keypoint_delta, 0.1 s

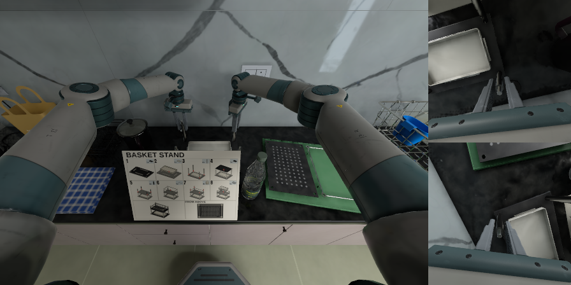R 118 558 648, 0 100 0, -49 0 -87, 28. L -172 557 648, 0 100 0, -99 0 11, 28. Base. Head 0 46. Camera 1530, 0 72 69, 100 0 0

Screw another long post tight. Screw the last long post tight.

R499500500473501505530500494 L500500501505501471494501528 B500500500 E499500
